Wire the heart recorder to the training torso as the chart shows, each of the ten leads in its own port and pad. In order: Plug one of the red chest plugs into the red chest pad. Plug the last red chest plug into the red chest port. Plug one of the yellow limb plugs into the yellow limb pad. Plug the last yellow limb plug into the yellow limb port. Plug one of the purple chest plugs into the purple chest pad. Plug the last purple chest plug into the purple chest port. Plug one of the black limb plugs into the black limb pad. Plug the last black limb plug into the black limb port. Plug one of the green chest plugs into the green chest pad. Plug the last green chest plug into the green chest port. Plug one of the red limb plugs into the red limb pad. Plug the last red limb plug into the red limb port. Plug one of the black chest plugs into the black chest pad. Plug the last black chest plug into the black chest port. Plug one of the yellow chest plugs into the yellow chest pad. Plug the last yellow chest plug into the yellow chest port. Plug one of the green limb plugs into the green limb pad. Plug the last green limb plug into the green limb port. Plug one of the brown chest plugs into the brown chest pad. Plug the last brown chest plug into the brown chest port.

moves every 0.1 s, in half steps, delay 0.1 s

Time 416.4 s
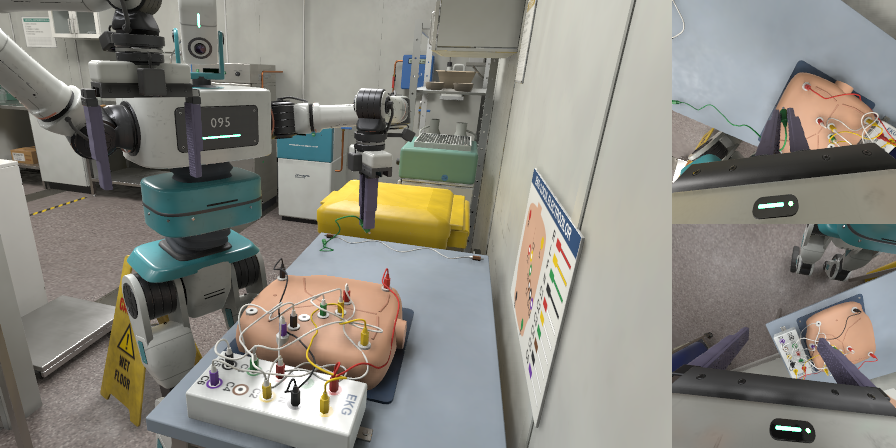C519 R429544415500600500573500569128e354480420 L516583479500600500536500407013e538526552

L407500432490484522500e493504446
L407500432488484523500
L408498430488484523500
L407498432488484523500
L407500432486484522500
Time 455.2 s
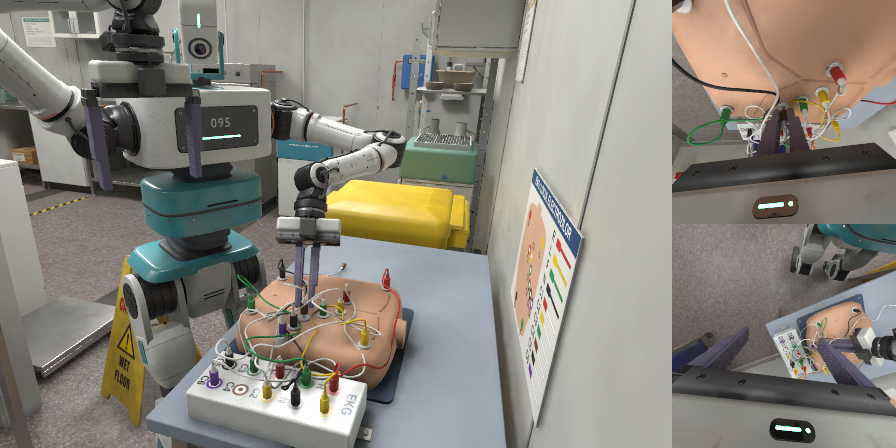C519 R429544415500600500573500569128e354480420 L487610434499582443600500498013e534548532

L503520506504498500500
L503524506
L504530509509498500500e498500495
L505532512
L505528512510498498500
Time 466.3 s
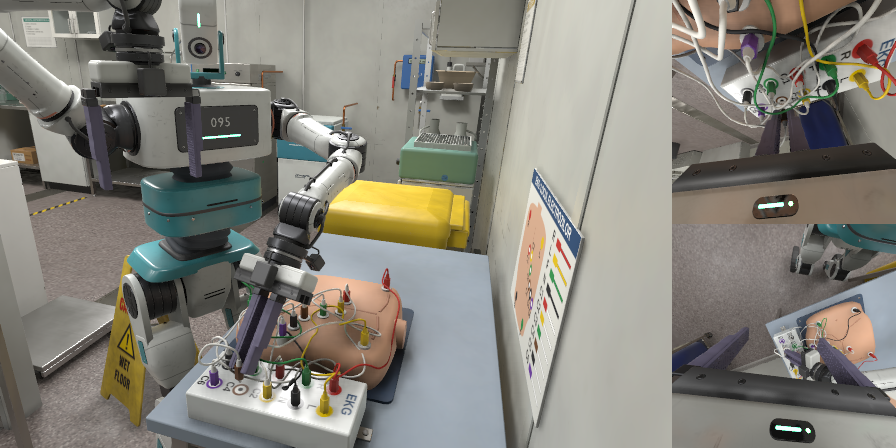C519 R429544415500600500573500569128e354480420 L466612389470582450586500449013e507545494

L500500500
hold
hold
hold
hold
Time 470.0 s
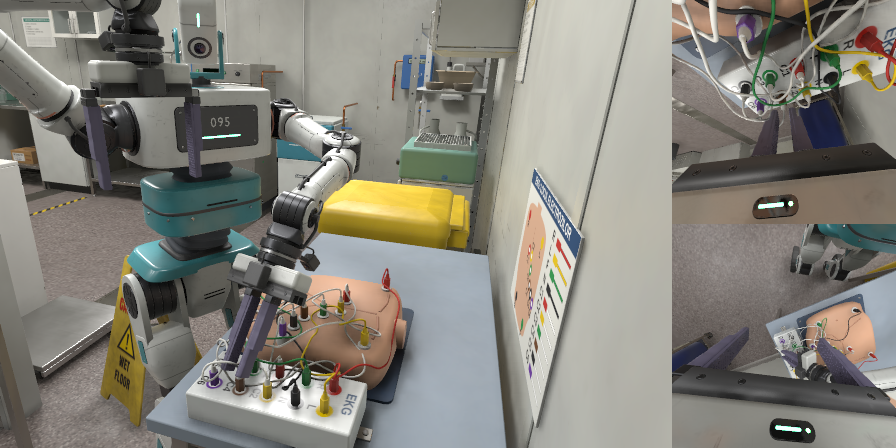C519 R429544415500600500573500569128e354480420 L464611386471582451586500448019e503545491

hold
L500502500500500500489
hold
hold
hold
hold
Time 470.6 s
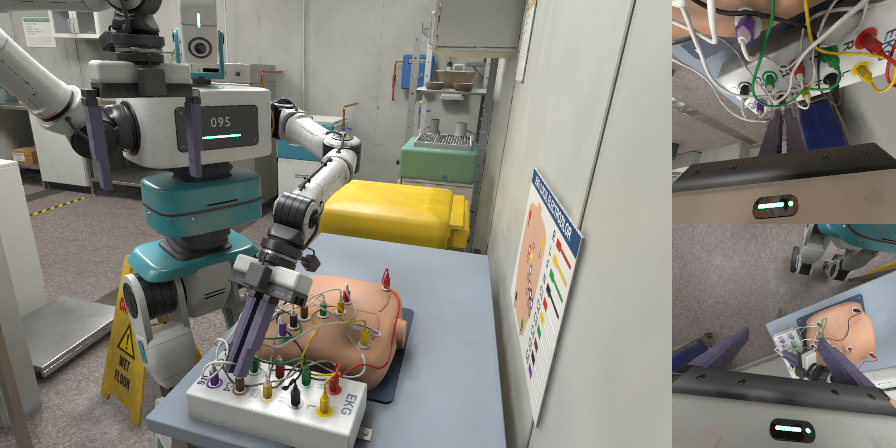C519 R429544415500600500573500569128e354480420 L464612386471582451586500449007e503545491

L501506503
L503514504503500499500
L505526507505502498500
L509538509506502497500
L511546513510500494500
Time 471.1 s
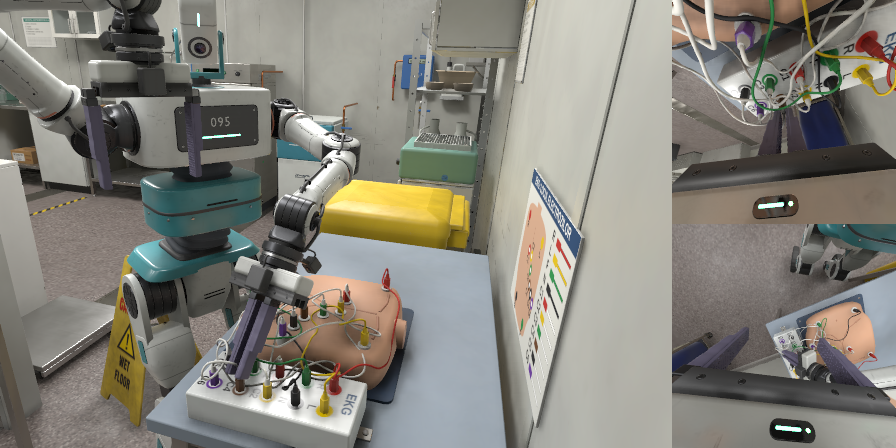C519 R429544415500600500573500569128e354480420 L465613387471582452585500448009e503546491

L514558517513500493500
L511558513
L509554512
L503532504504500500500
L496512498499500502500
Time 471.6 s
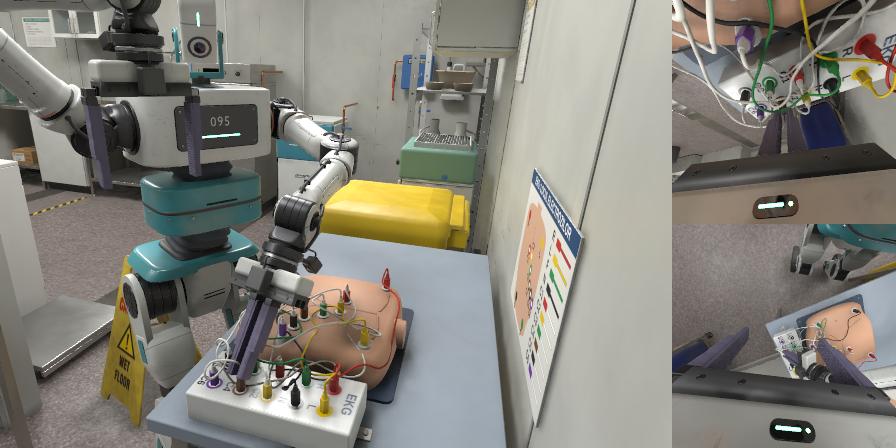C519 R428544415500600500573500569128e354480420 L465613387471583453585500448009e502546491

L496506495
L496506498501498498500
hold
L500508500500500500500
hold
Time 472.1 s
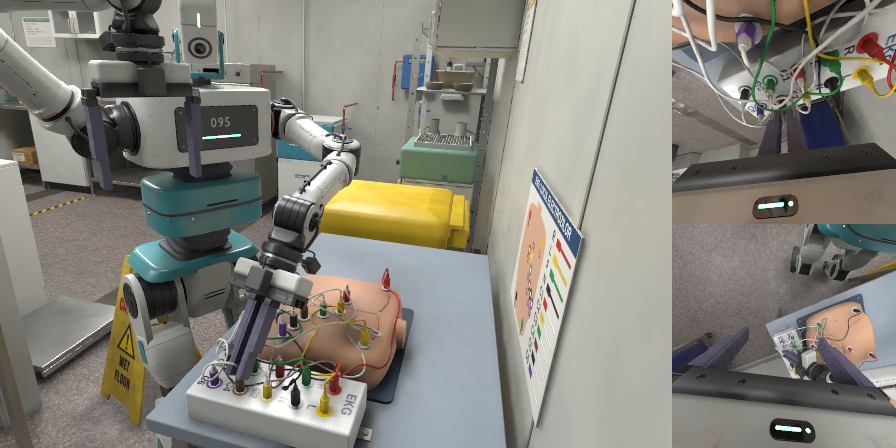C519 R429544415500600500573500569128e354480420 L465613387471582451586500449009e503546491

hold
L498508499501500498515
hold
hold
hold
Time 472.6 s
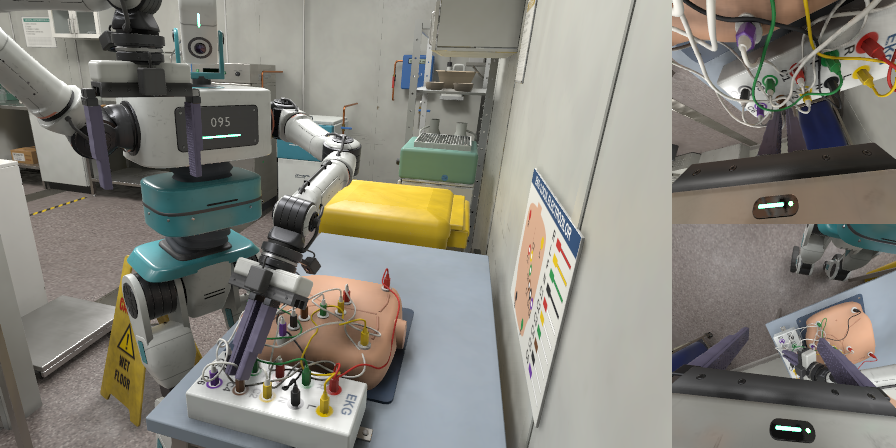C519 R429544415500600500573500569128e354480420 L465613387471582451586499449009e503546491

hold
hold
L502494501e503490499
L506472510e516478504
L513448518502502501500e527468512
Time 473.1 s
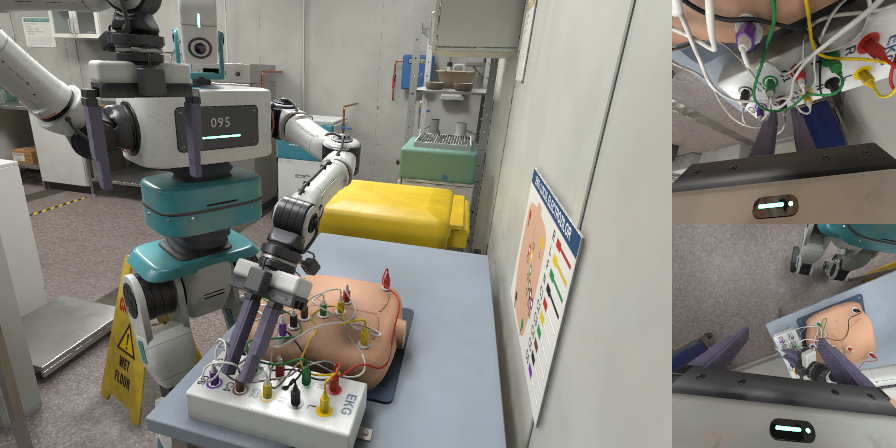C519 R429544415500600500573500569128e354480420 L465614387471583451586500449024e503546491

L515424522505508498500e522456510
L515408524507514495500e512448502
Re500500500 L511400522510516494500e501440498
L512404525511518492500
L524418545512518491500
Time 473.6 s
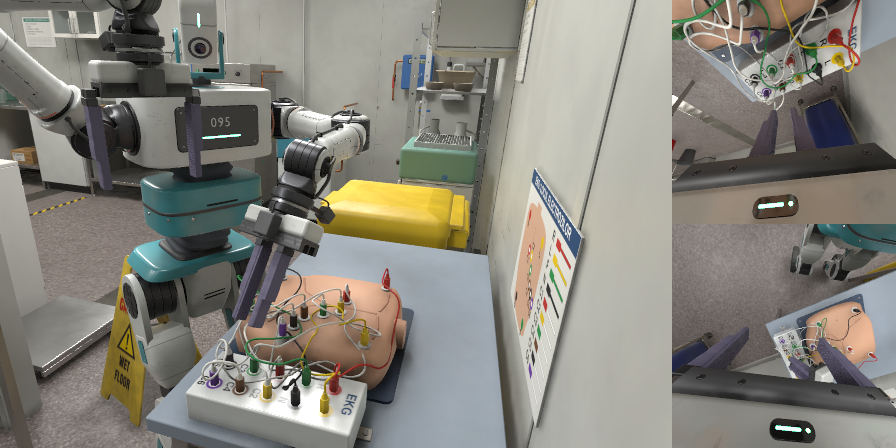C519 R429544415500600500573500569128e354480420 L468590393470586460580500440024e508533493

L534436568512518491500
L543456584511518492500
L547472594511518492500e551472552
L551482595510520490500e549474556
L550488597511520488500e545482556
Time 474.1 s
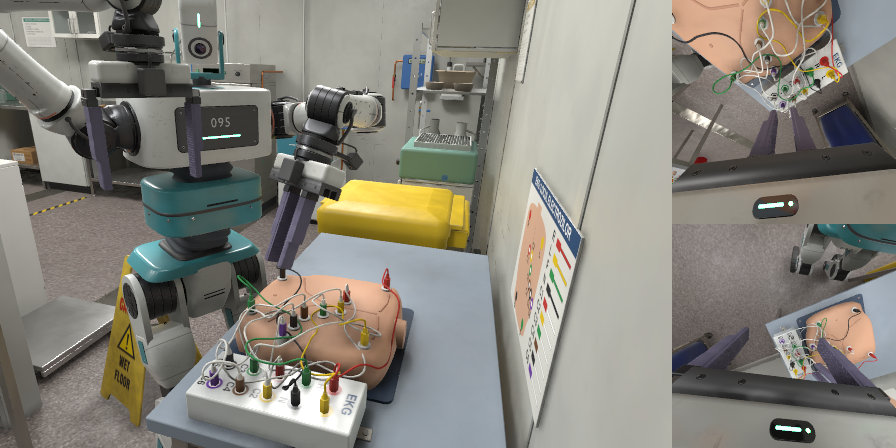C519 R429544415500600500573500569128e354480420 L479575414472592473568500427024e516522502

L549494599510518490500e545490560
L549498599510518490500e540492560
L549500599511520488500e535490562
L549500599511520488500e531490564
L551502600510518490500e531496569
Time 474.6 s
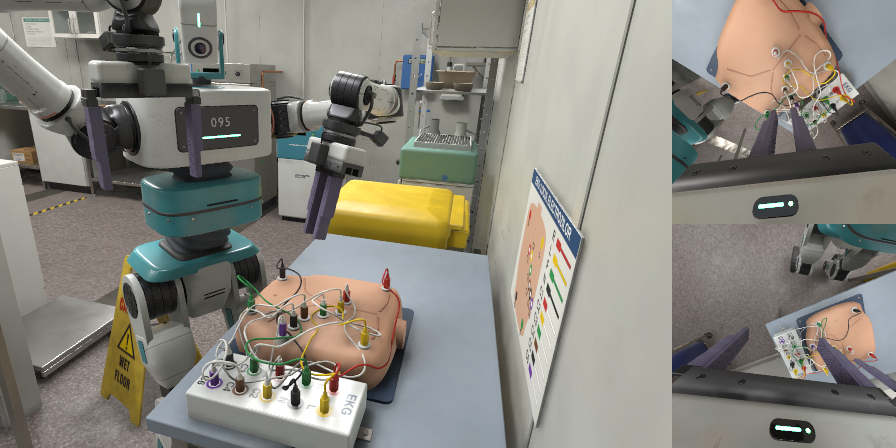C519 R429544415500600500573500569128e354480420 L492573441479597486554499416024e528518520

L551504600508518489500e527496571
L549506599508518486500
L549508599508518486500
L550508597508518486500
L548510596507518488500
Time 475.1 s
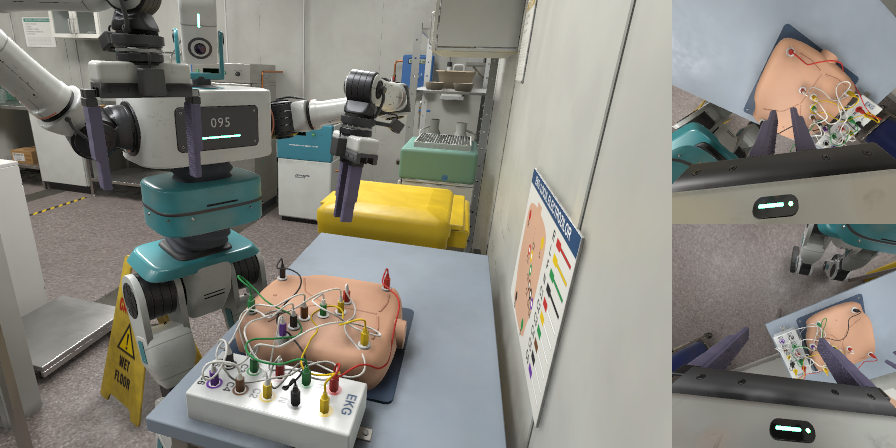C519 R429544415500600500573500569128e354480420 L506574468490599495538499408024e536518540

L546512593507518488500e508504579
L542516586507516488500e503506574
L533522565505512491500e500508559
L522524544503508495500e499512540
L511516522
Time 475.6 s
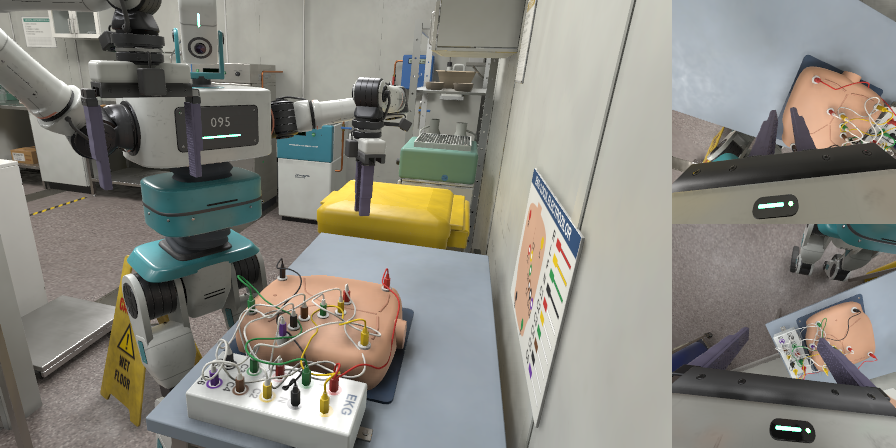C519 R429544415500600500573500569128e354480420 L517579490499600499525499403024e537520561

hold
hold
hold
hold
hold
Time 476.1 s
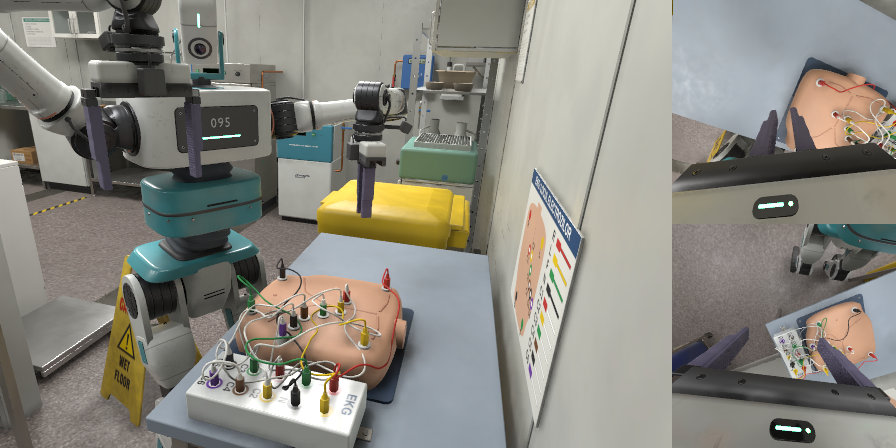C519 R429544415500600500573500569128e354480420 L518580492500600500524500403024e537521564

hold
hold
hold
hold
hold
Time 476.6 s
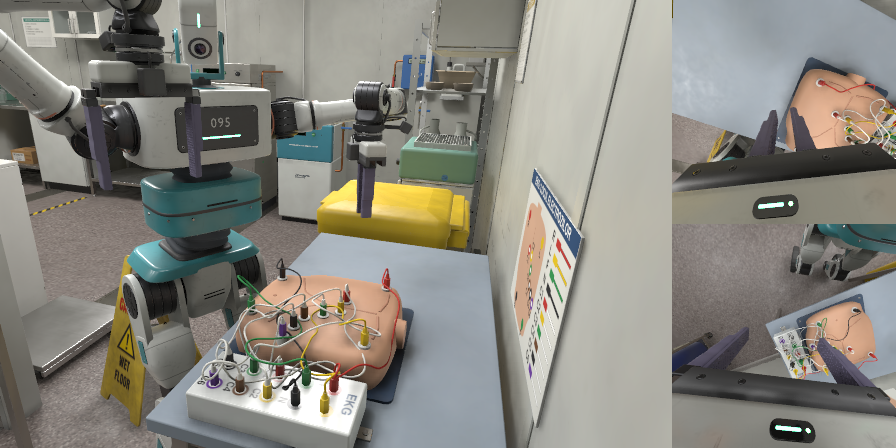C519 R429544415500600500573500569128e354480420 L518580492500600500524500403024e537521564

done
